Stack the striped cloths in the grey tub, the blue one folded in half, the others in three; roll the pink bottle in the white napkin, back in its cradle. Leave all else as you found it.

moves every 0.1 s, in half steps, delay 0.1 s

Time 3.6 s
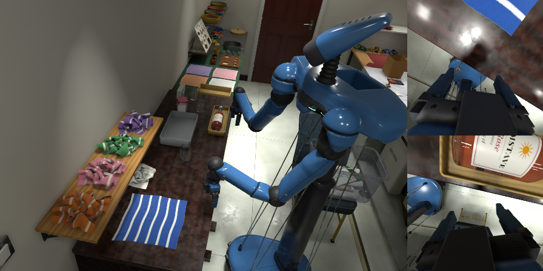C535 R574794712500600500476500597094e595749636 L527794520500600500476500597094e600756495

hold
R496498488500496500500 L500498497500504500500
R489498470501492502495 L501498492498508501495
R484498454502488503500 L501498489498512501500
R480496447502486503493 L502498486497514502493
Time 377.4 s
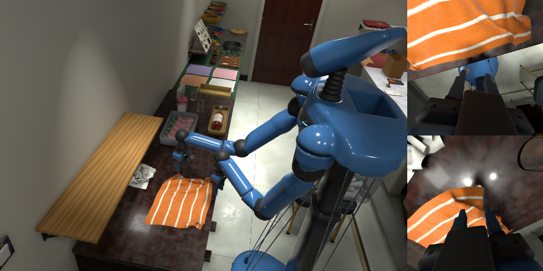C535 R485795576500600500561500579042e564743565 L536796537501600499562500579042e583758476

B500500501
B501497508
B503491521
B505484536
B507479549
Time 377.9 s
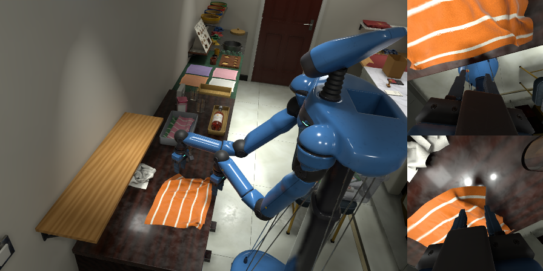C535 R483795573500600500559500581042e562743565 L535795535501600499559500581042e583758477

B508475559
B509471566
R500500500 B510470569
B510470570
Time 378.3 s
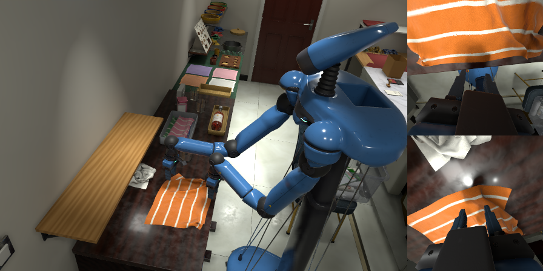C535 R469795555500600500542500591042e546743562 L528796529501600499542500591042e587758481

B510472567
B509475560
B507479550
B505484538
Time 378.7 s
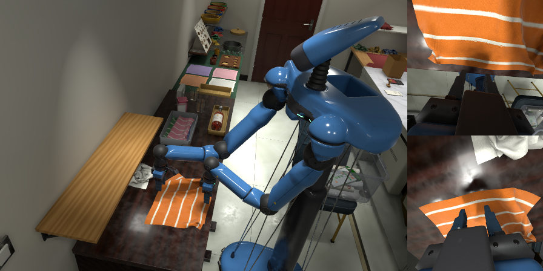C535 R460795537500600500525500597042e537743558 L522796521501600499525500597042e589758484

B503490525
hold
hold
hold
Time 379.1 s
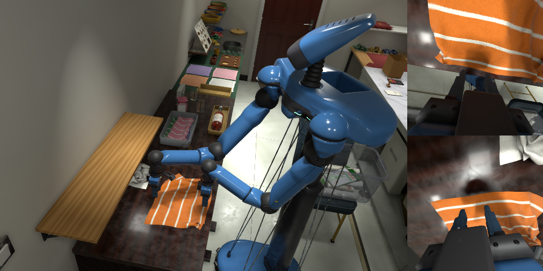C535 R456795528500600500517500599042e532743555 L520796517501600499517500599042e590758486

hold
hold
hold
R498514501 L498514501
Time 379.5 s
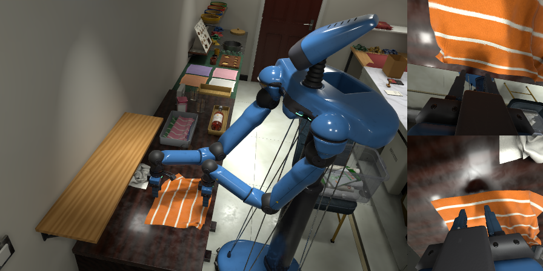C535 R457795528500600500517500599042e532743555 L521796517501600500517500599042e590758486

R500530500 L500528500
R500540497 L502538499
R500546497 L502544499
R499548498 L500546500501498502500
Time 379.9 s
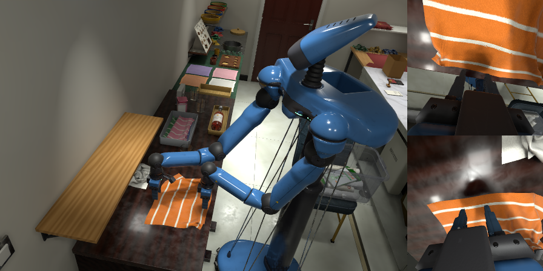C535 R457801528500600500517500599042e532743556 L520801517501600499517500599042e591759485

R499546498 L500544500
R499538498500498500500 L500536500
R499528498 L500528500
R500514500 L500514500
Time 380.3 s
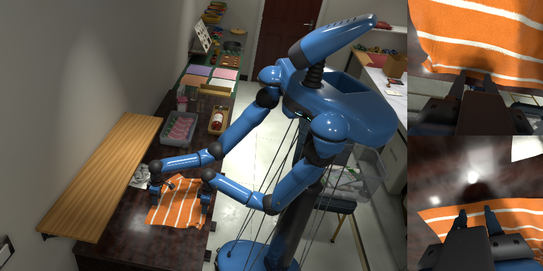C535 R457811528500600500516500599042e531742555 L520811517501600500516500599042e593759484

L502504499
hold
hold
hold
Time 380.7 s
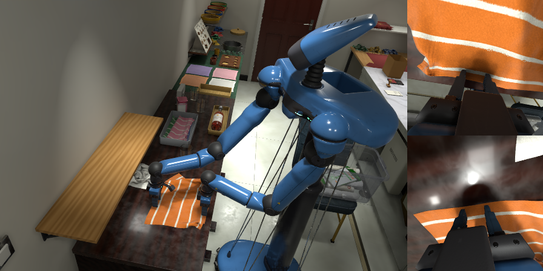C535 R457813528500600500516500599042e531742555 L520813517501600500516500599042e593759484

R500504497 L501502502
R502508496 L503504500
R500508497
R502508499 L500502500
